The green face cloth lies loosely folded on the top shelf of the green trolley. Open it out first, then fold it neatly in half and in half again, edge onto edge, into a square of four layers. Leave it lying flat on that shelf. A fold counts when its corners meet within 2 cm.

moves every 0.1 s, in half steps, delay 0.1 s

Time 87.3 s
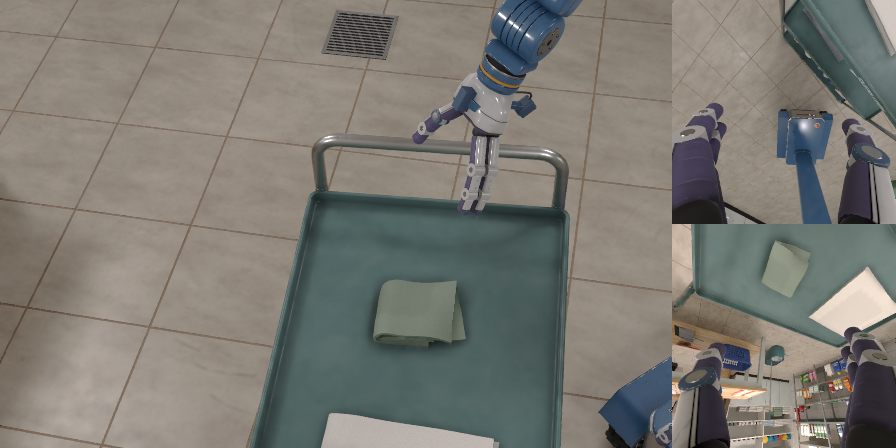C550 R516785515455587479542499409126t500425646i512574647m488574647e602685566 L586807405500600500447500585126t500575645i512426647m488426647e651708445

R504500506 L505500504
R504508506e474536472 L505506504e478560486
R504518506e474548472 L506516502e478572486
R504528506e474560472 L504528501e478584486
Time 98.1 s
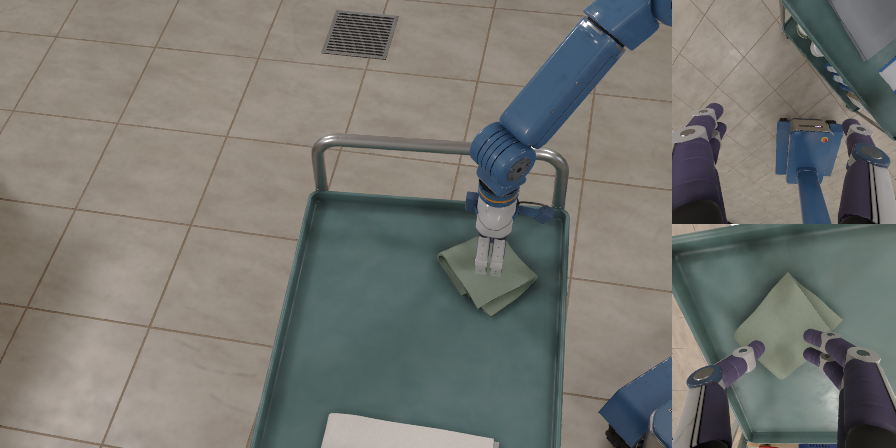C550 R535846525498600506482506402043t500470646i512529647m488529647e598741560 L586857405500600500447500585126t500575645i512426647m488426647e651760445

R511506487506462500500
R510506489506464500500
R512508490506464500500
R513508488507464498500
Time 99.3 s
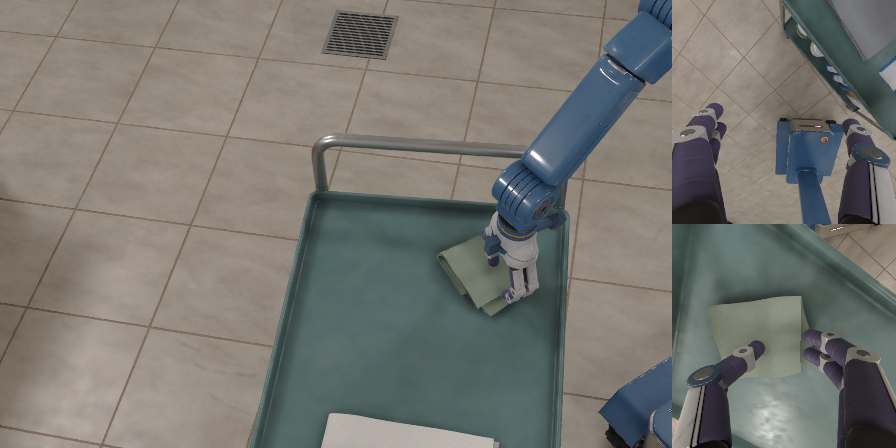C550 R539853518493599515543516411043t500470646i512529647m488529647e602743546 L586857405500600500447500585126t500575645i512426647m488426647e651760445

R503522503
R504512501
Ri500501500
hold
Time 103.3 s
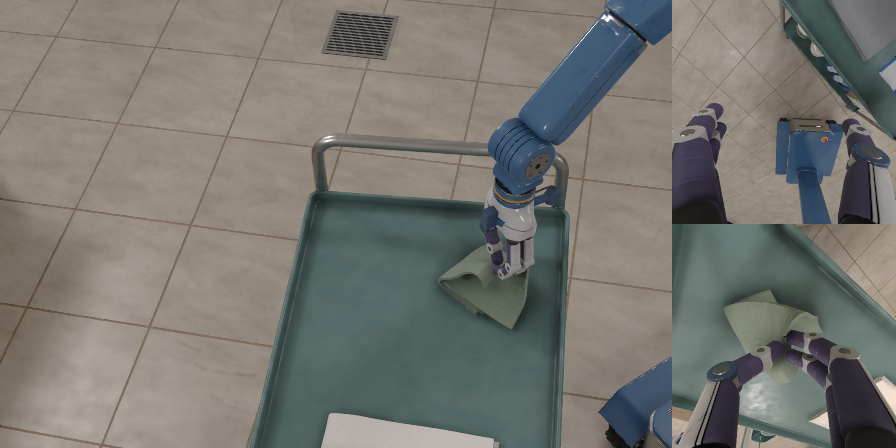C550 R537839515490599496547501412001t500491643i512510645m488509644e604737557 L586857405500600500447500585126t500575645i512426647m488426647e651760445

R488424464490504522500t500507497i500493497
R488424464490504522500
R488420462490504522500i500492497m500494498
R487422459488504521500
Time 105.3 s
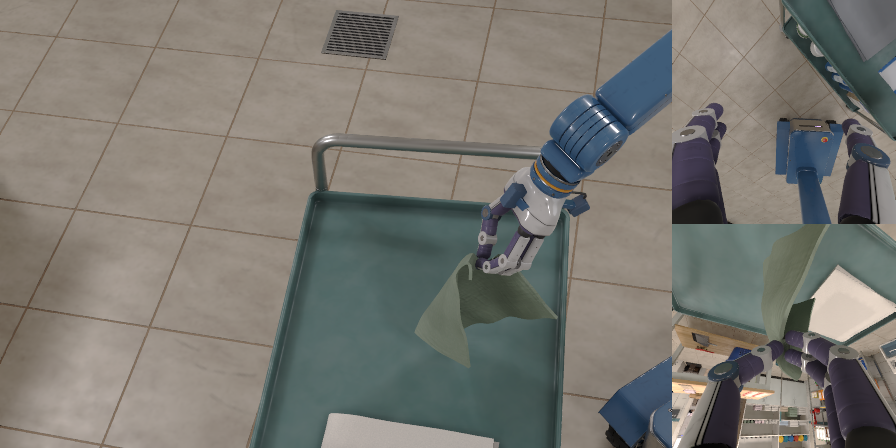C550 R528795483451586490528505404001t500491644i512509645m488508645e626732540 L586857405500600500447500585126t500575645i512426647m488426647e651760445

hold
hold
hold
hold
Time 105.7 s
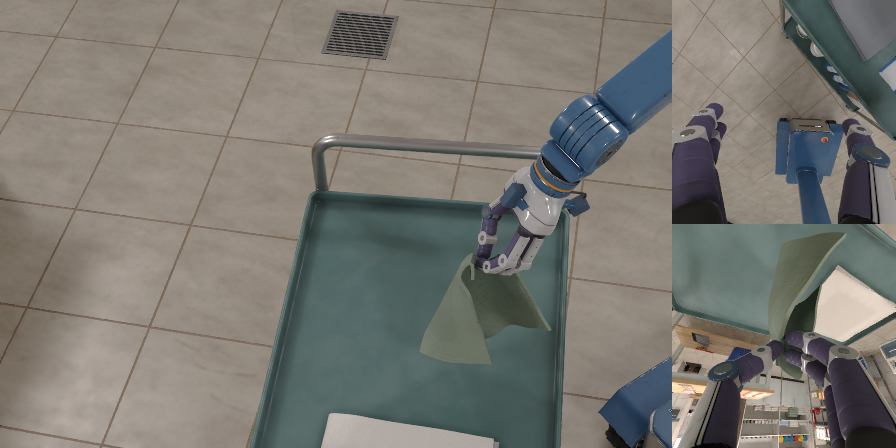C550 R528795483451586490528505404001t500491644i512509645m488508645e626732540 L586857405500600500447500585126t500575645i512426647m488426647e651760445

hold
hold
hold
hold
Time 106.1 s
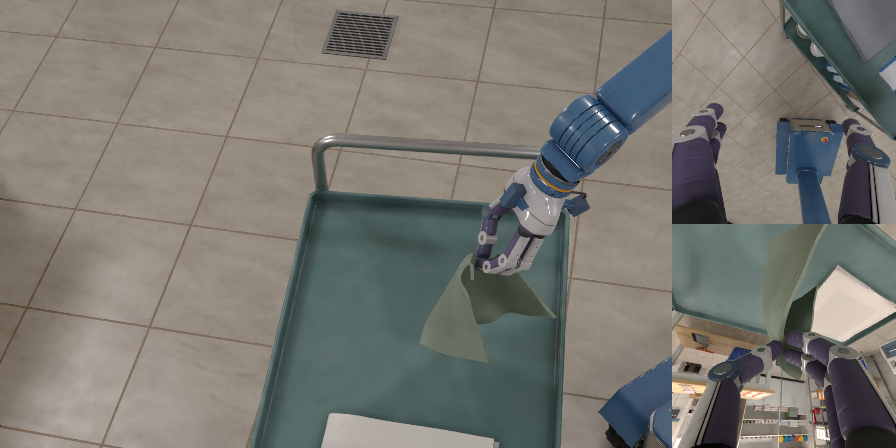C550 R528795484451586490528505404001t500491644i512509645m488508645e626732540 L586857405500600500447500585126t500575645i512426647m488426647e651760445

hold
hold
hold
hold
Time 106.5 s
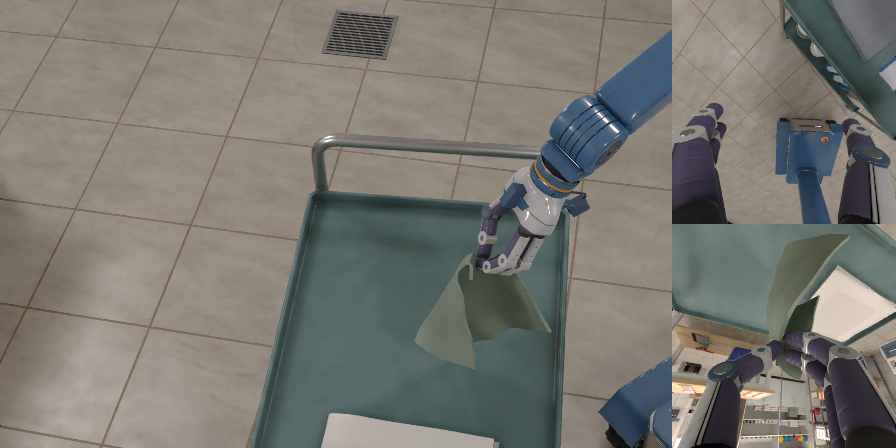C550 R528795484451586490528505404001t500491644i512509645m488508645e626732540 L586857405500600500447500585126t500575645i512426647m488426647e651760445

hold
hold
hold
hold
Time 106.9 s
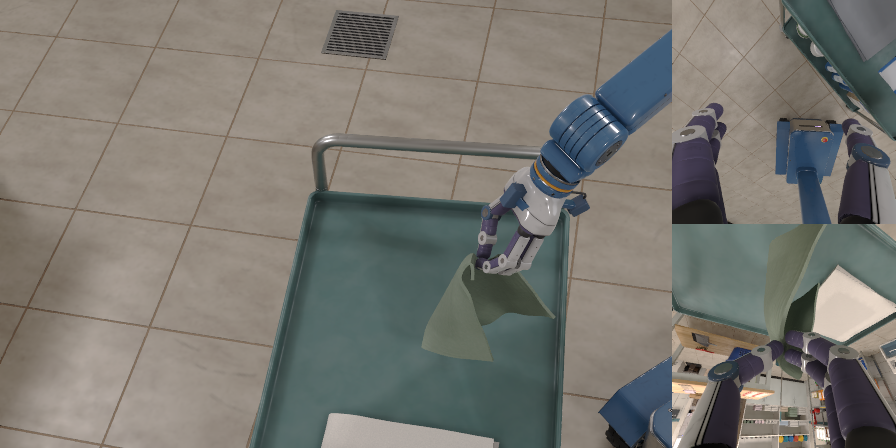C550 R528795484451586490528505404001t500491644i512509645m488508645e626732540 L586857405500600500447500585126t500575645i512426647m488426647e651760445

hold
hold
hold
hold
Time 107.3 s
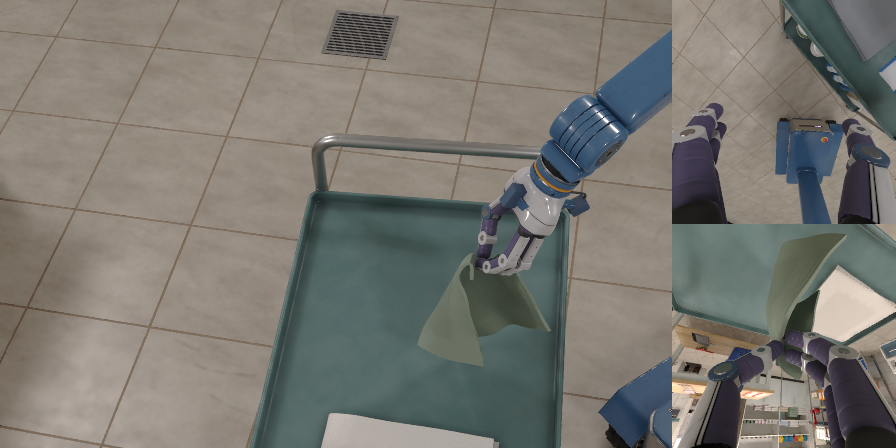C550 R528795484451586490528505404001t500491644i512509645m488508645e626732540 L586857405500600500447500585126t500575645i512426647m488426647e651760445

hold
hold
hold
hold
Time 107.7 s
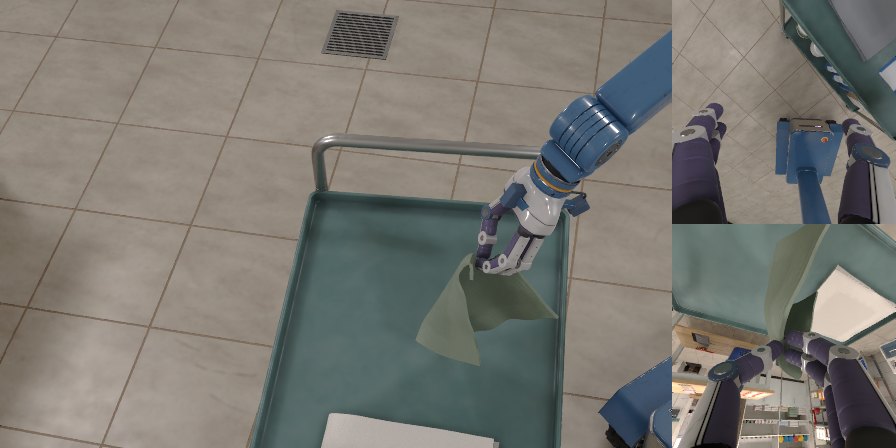C550 R528795484451586490528505404001t500491644i512509645m488508645e626732540 L586857405500600500447500585126t500575645i512426647m488426647e651760445

hold
hold
hold
hold
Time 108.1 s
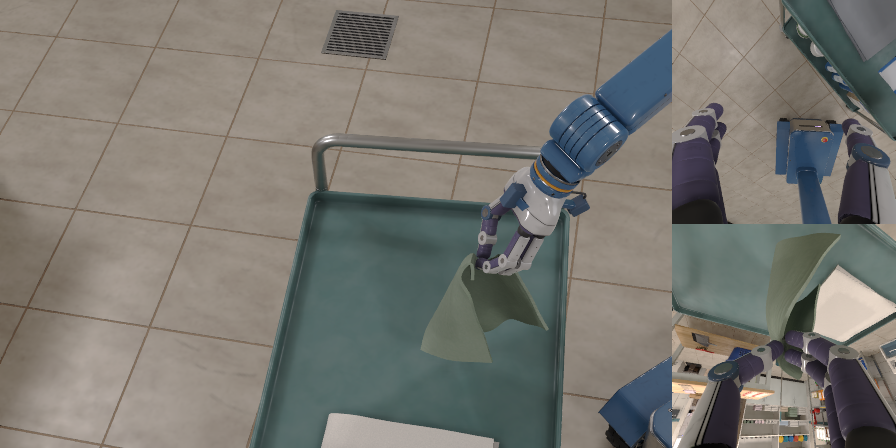C550 R528795484451586490528505404001t500491644i512509645m488508645e626732540 L586857405500600500447500585126t500575645i512426647m488426647e651760445

hold
hold
hold
hold
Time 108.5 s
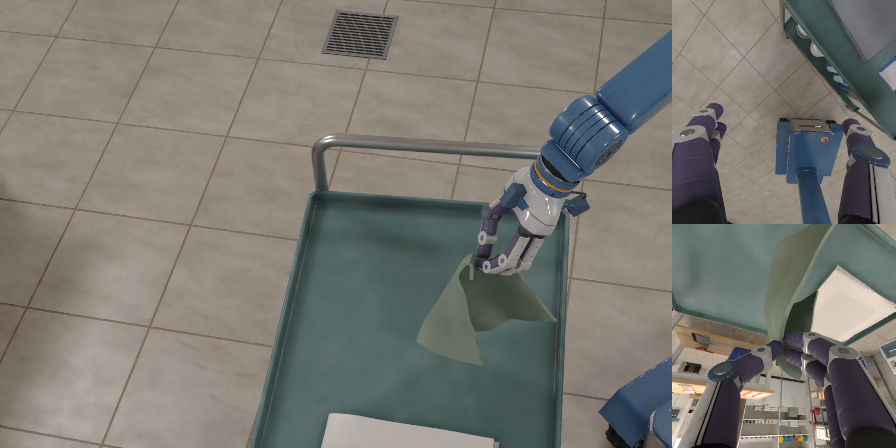C550 R528795484451586490528505404001t500491644i512509645m488508645e626732540 L586857405500600500447500585126t500575645i512426647m488426647e651760445

hold
hold
hold
hold
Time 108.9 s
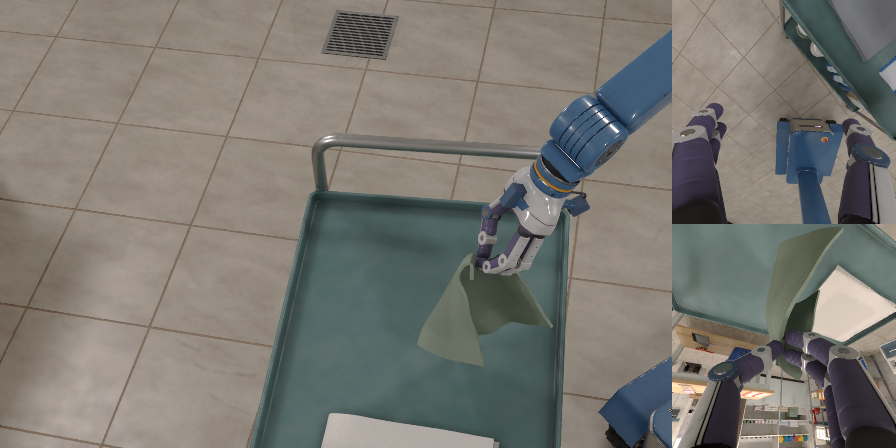C550 R528795484451586490528505404001t500491644i512509645m488508645e626732540 L586857405500600500447500585126t500575645i512426647m488426647e651760445

hold
hold
hold
hold
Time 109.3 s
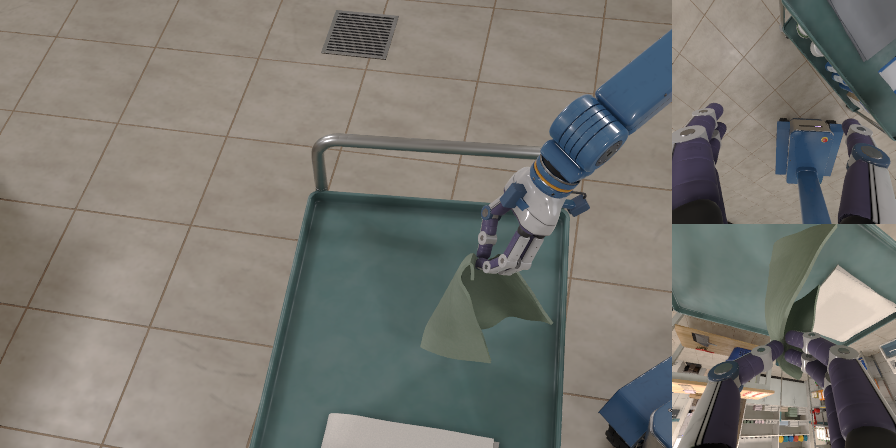C550 R528795484451586490528505404001t500491644i512509645m488508645e626732540 L586857405500600500447500585126t500575645i512426647m488426647e651760445

hold
hold
hold
hold
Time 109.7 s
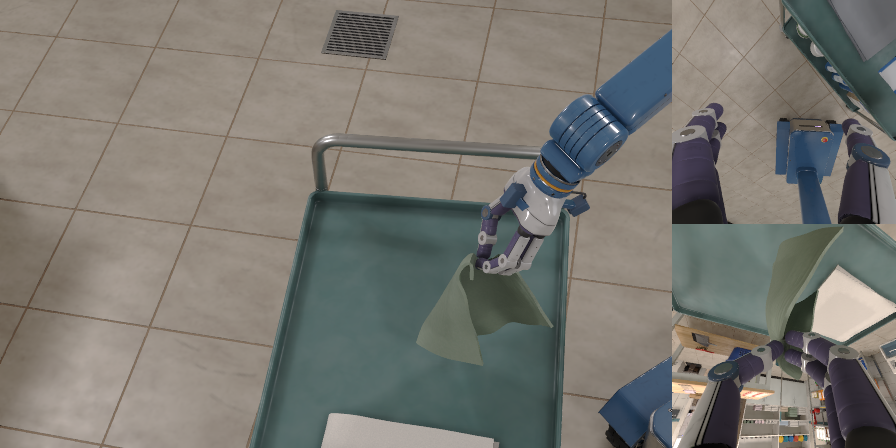C550 R528795484451586490528505404001t500491644i512509645m488508645e626732540 L586857405500600500447500585126t500575645i512426647m488426647e651760445

hold
hold
hold
hold
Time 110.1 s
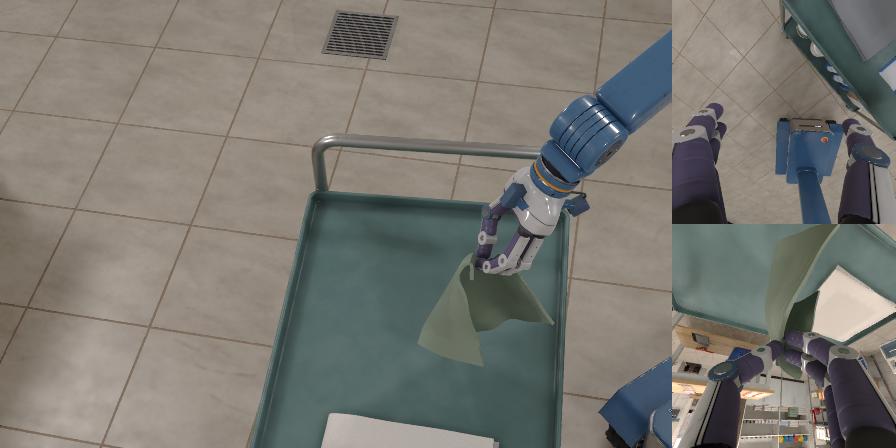C550 R528795484451586490528505404001t500491644i512509645m488508645e626732540 L586857405500600500447500585126t500575645i512426647m488426647e651760445

hold
hold
hold
R503518503499502497500
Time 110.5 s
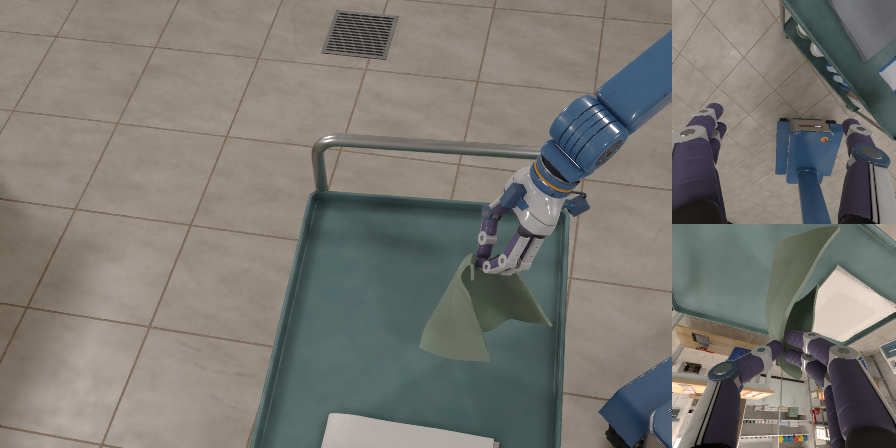C550 R528795484451586490528505404001t500491644i512509645m488508645e626732540 L586857405500600500447500585126t500575645i512426647m488426647e651760445

R501540504500504494500
R498556510500506489500
R496562516498506487500
R499560527498506487500i500492497
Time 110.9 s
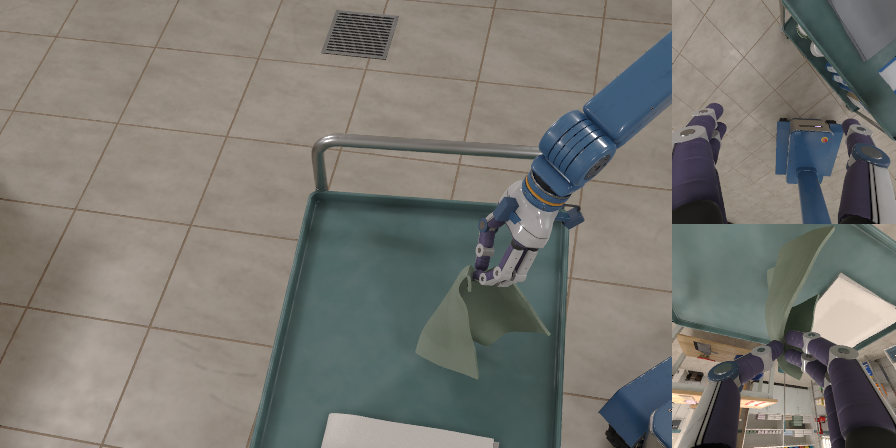C550 R527804485456589491525503403001t500491644i512509645m488508645e622734539 L586857405500600500447500585126t500575645i512426647m488426647e651760445

R501556539500506487500
R501548549501506485500
R501546558500506483500m500494497
R498542559499504485500
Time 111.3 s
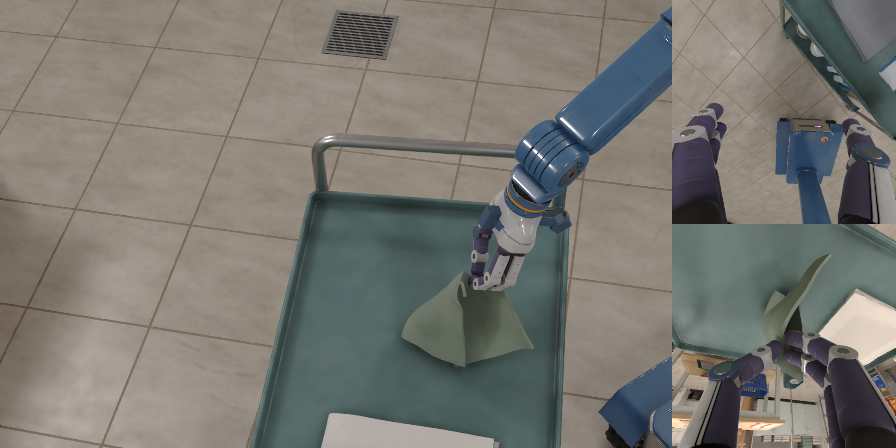C550 R527817493465594493521500402000t500491644i512509645m488508645e616736542 L586857405500600500447500585126t500575645i512426647m488426647e651760445

R498542559501504485500
R502542560502506488500m500494498
R504544561502508488500
R503542556502508490500
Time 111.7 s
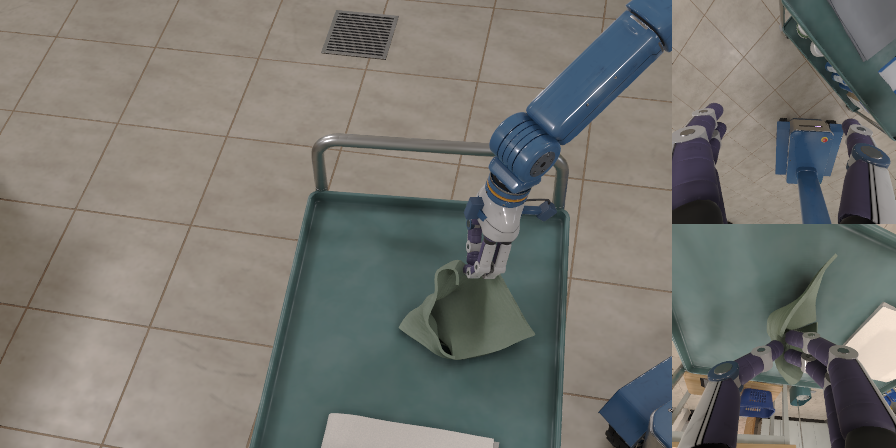C550 R526827506475597494517498401000t500491644i512509645m488508645e609736550 L586857405500600500447500585126t500575645i512426647m488426647e651760445

R503544556502510490500
R504546559502510490500
R502546558501508492500i500495499
R502546558501508492500m500494497
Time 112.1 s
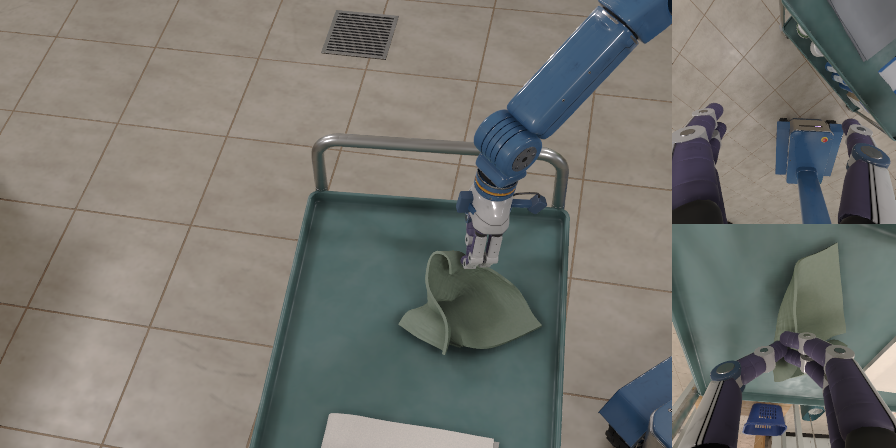C550 R526837518483598496510498401000t500495642i512504643m488507645e602738558 L586857405500600500447500585126t500575645i512426647m488426647e651760445

R503548556501510492500t500506498
R504550554503510492500i500497499m500493497
R505548551503510492500i500496499
R504540542502508494500t500505498
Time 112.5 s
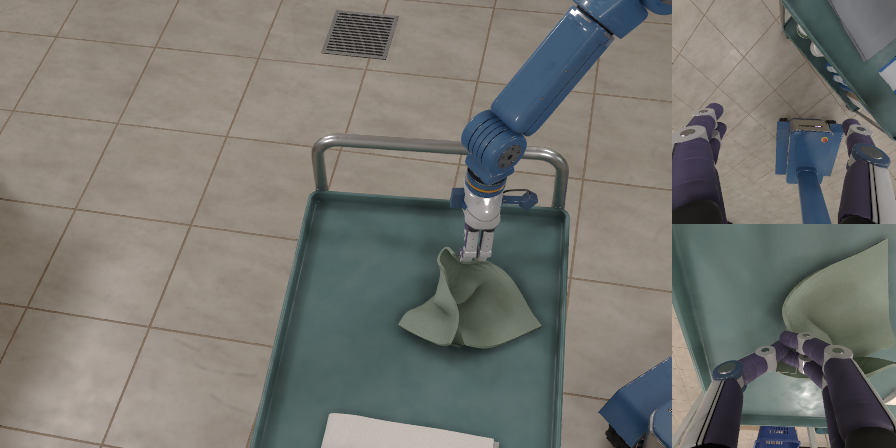C550 R527848529489599497504498400000t500496642i512504644m488504644e595742566 L586857405500600500447500585126t500575645i512426647m488426647e651760445

R503528533501506496500i500495498m500495499
R503516520t500498503i500499502m500501503
Rm500500502
Rt500498502i500501501m500501501
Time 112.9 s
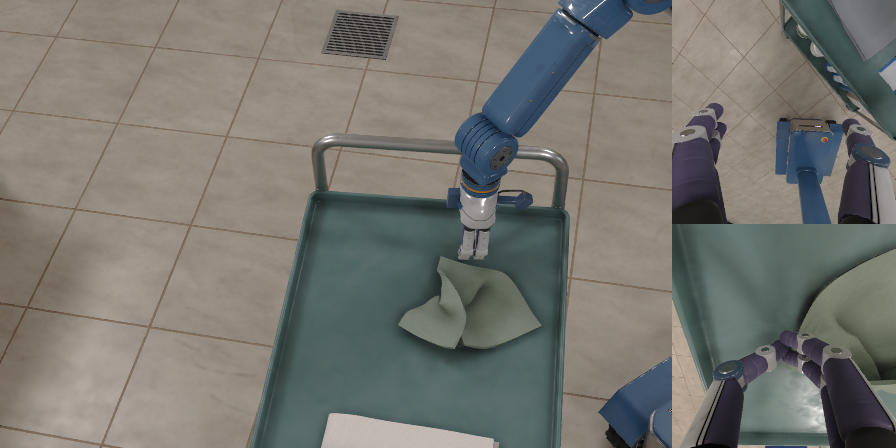C550 R527854534492600498500498400000t500495644i512504646m488505646e591745570 L586857405500600500447500585126t500575645i512426647m488426647e651760445

Rt500505498i500495498m500495498
Rt500503499i500497499m500497499
Rt500502499i500498499
hold
R506498502t500501500i500500499m500499500
Rt500493501i500507501m500507501
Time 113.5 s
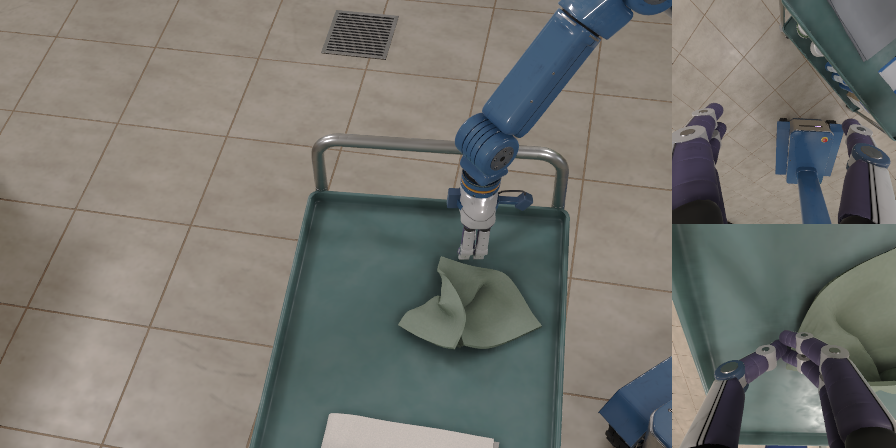C550 R527854534491600498500498400000t500495645i512503646m488504646e591745570 L586857405500600500447500585126t500575645i512426647m488426647e651760445

Rt500483501i500517501m500517501
R502498505t500480500i500521500m500521500
Rt500485500i500516500
hold
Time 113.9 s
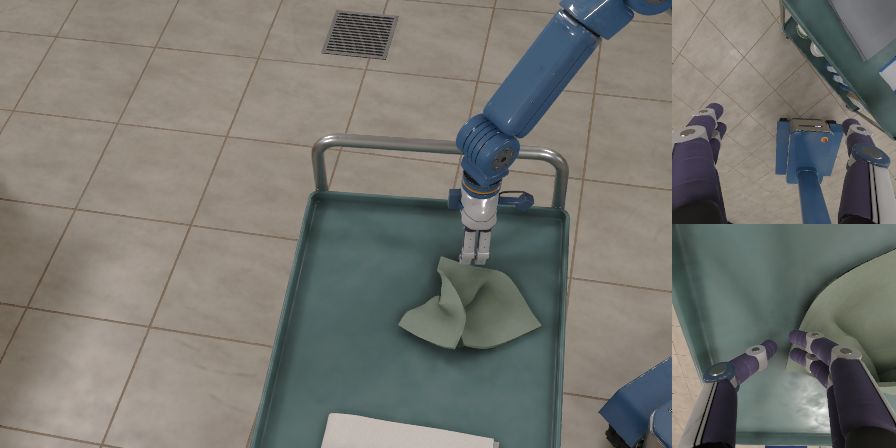C550 R527854534491600498500498400020t500480646i512517647m488517647e592745570 L586857405500600500447500585126t500575645i512426647m488426647e651760445

hold
hold
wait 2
R503496503
R503494503
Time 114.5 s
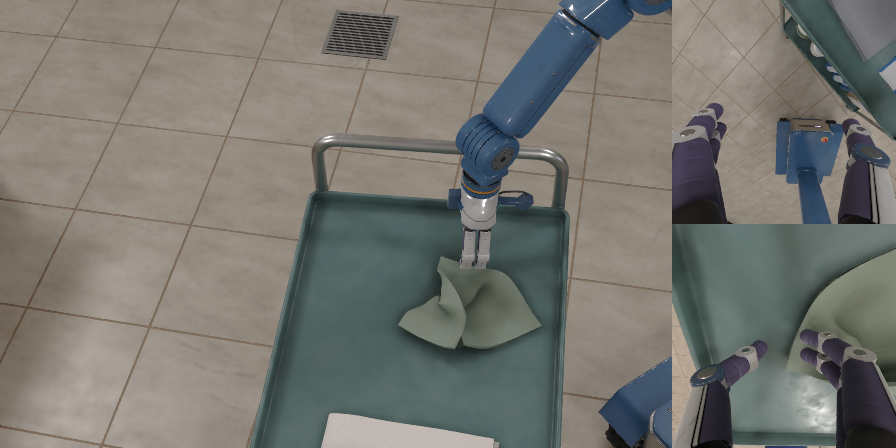C550 R527854534491600498500498400036t500473646i512526647m488526647e592745570 L586857405500600500447500585126t500575645i512426647m488426647e651760445

hold
R502496505
R502496505
R502494505
R503488503500498500500t500498500i500502500m500502500
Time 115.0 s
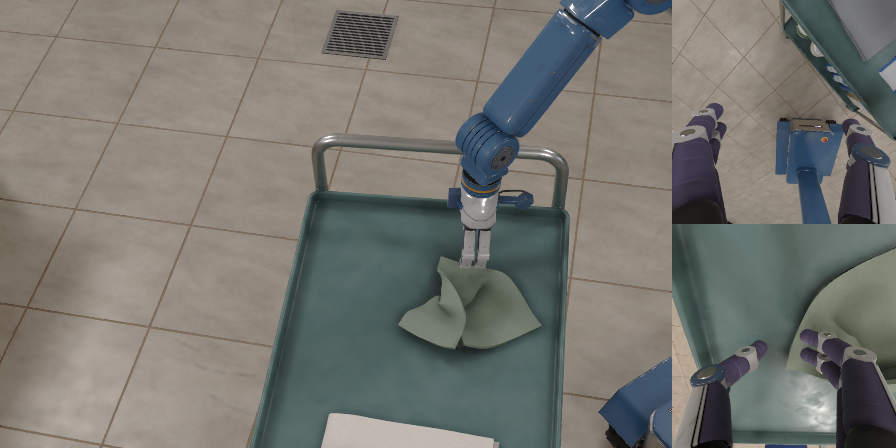C550 R527853534491600498500498400036t500473646i512526647m488526647e592745570 L586857405500600500447500585126t500575645i512426647m488426647e651760445

R503472497500494500500
R503454491502488501500t500502500i500499500m500499500
R504444482502480501500t500507499i500495499m500495499
R505446474502472501500t500505500i500495500m500495500
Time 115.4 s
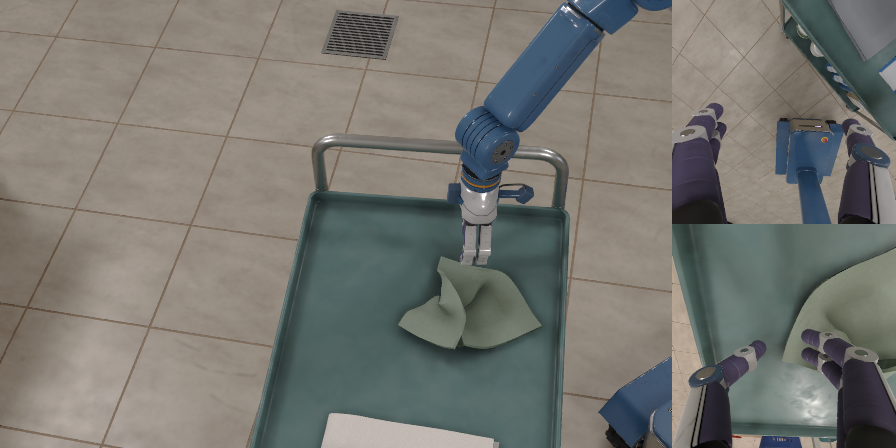C550 R527848533491600498505499400038t500472646i512527647m488527647e594743570 L586857405500600500447500585126t500575645i512426647m488426647e651760445

R508456467502468501500t500501500i500499500m500499500
R507468462502466501500t500505498i500496499m500496499
R508474460502466501500t500501500i500499500m500499500
R508478467502472501500t500506499i500496499m500496499
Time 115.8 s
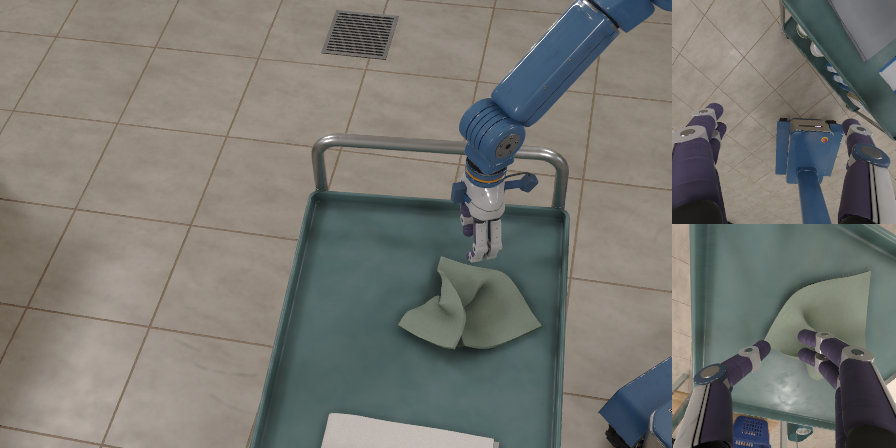C550 R528838525491600498528500404029t500477645i512523646m488523646e598740564 L586857405500600500447500585126t500575645i512426647m488426647e651760445

R507482475502478501500t500509497i500493498m500493498
R505486485502484501500t500498501i500500501m500500501
Ri500502501
R504496501t500494502
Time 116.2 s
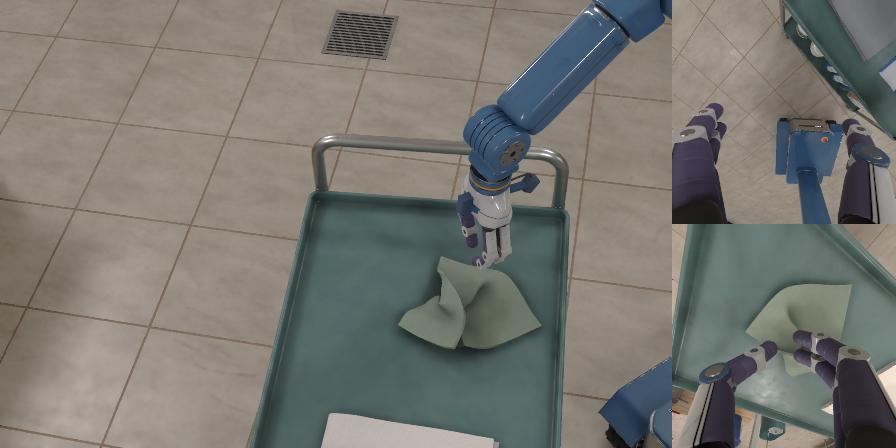C550 R528835519491600498545502411017t500484643i512518645m488518645e600739559 L586857405500600500447500585126t500575645i512426647m488426647e651760445

hold
hold
R506504494500492500500t500505500i500496500m500494500
R512510485503484499500
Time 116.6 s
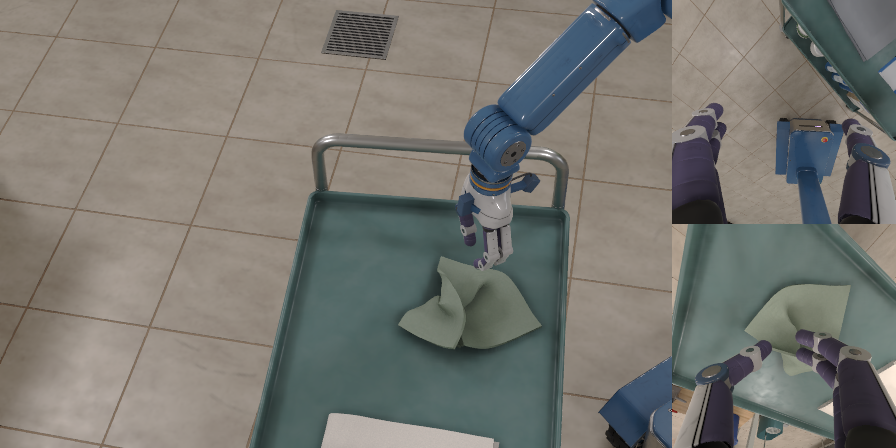C550 R529835518492600498546502411026t500478645i512521646m488521647e600739559 L586857405500600500447500585126t500575645i512426647m488426647e651760445

R515516476504478499500t500505500i500495500m500494500
R516520472504474499500t500503499i500498499m500497499
R520522467504470499500t500510497i500493498m500492497
R520522467504468499500t500503499i500498500m500497499
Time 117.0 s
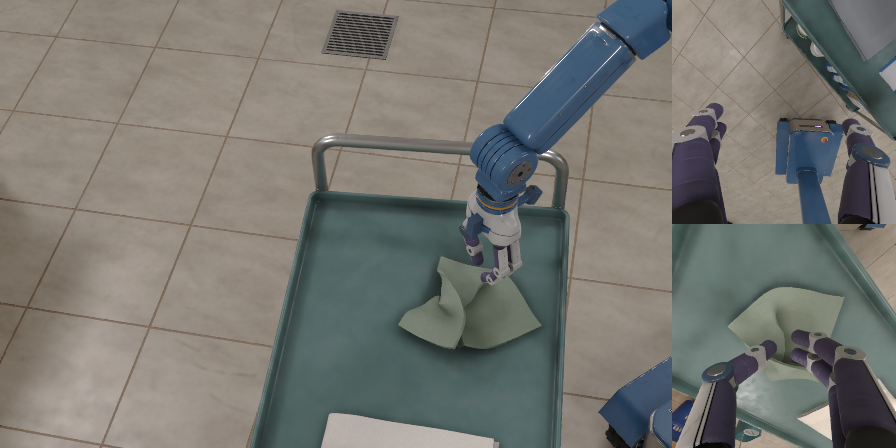C550 R531839512493600500561504421014t500484645i512516646m488514646e601741553 L586857405500600500447500585126t500575645i512426647m488426647e651760445

R521522465505468498500t500507497i500495498m500494498
R521522465505466498500t500496502i500502502m500504502
R521524465504468499500i500502501
R518526468504470499500
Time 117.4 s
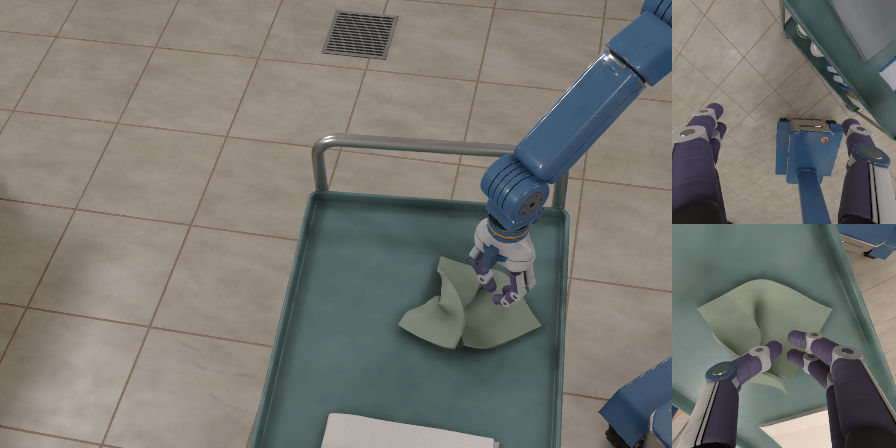C550 R535844505494600502578506438008t500488644i512513646m488512646e602744545 L586857405500600500447500585126t500575645i512426647m488426647e651760445

R509534480503478499500m500502500
R498542495501488498500
R483544511
R471534521498498499500
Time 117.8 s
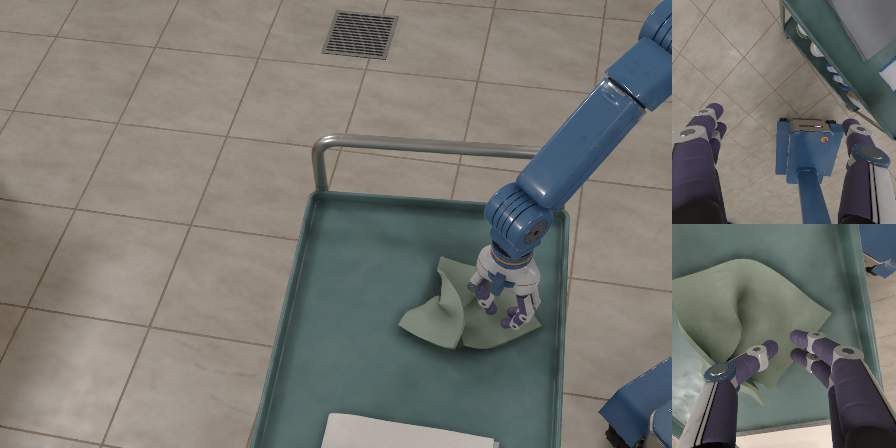C550 R535852501494600504586507450013t500485646i512515646m488515646e601749539 L586857405500600500447500585126t500575645i512426647m488426647e651760445

R468520523
R474512520501500504500
R487506512504500508500
R498504506505500508500t500497500i500503500m500503500
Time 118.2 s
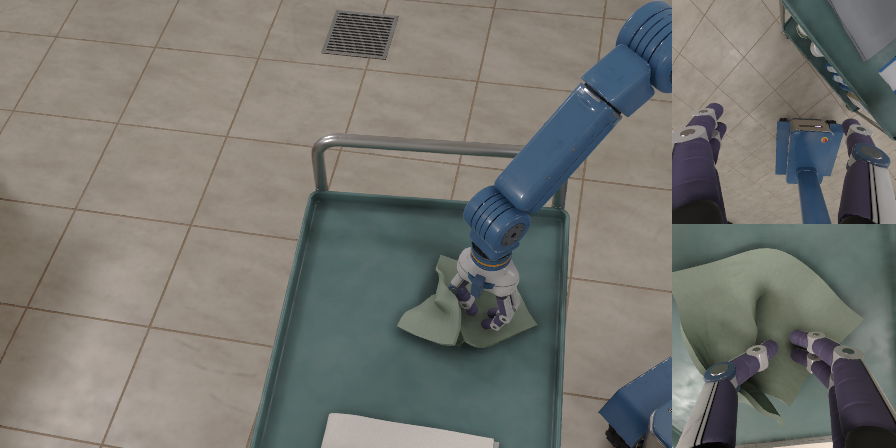C550 R529857505493600503586508450013t500485646i512514646m488515646e595754542 L586857405500600500447500585126t500575645i512426647m488426647e651760445

R499504504504500508500i500504501m500504501
R498504506t500495500i500507501m500507501
R497504508500500500500t500496500i500508501m500507501
R497504508t500494500i500510501m500509501
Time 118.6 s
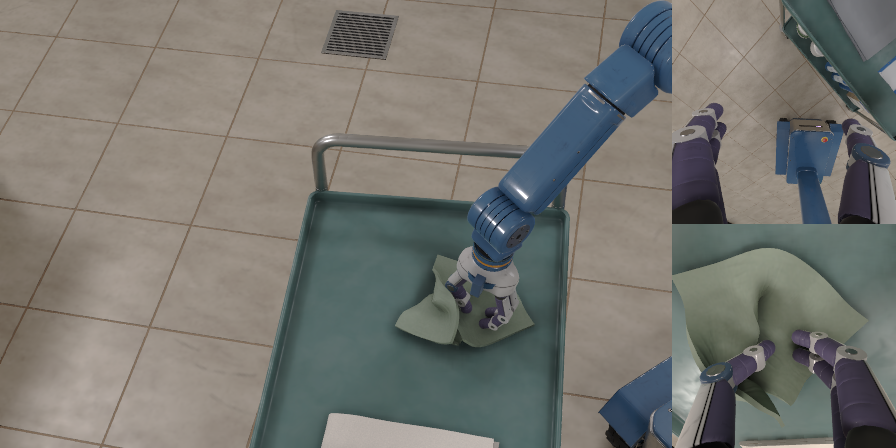C550 R528857505489599505586512450020t500481646i512517646m488518646e595754541 L586857405500600500447500585126t500575645i512426647m488426647e651760445

R497506508499500496500t500496500i500509501m500509501
R497506508t500495500i500511501m500511501
R497506508499500497500i500511501m500510501
R500506506499500497500t500495500i500512501m500511501
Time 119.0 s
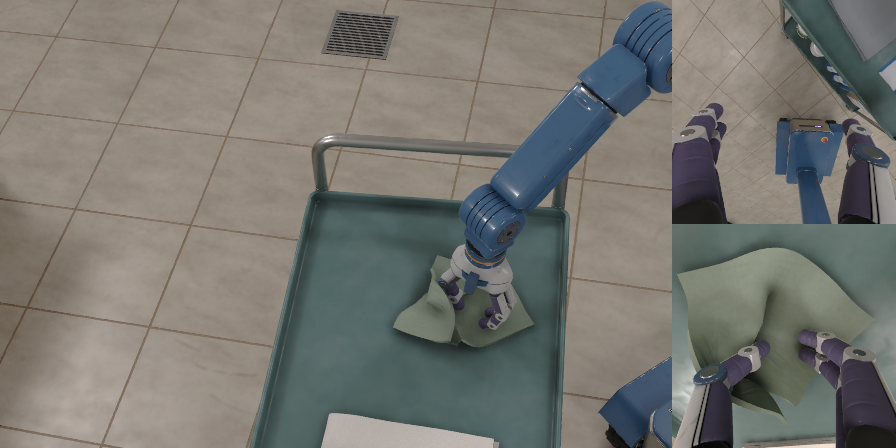C550 R526857506492600504586509450033t500475646i512525646m488525646e594755542 L586857405500600500447500585126t500575645i512426647m488426647e651760445

R500506506t500496500i500511501m500510501
R500506506501502498500t500494500i500512501m500512501
R500506506i500511501m500511501
R500506506501500498500t500494500i500512501m500512500
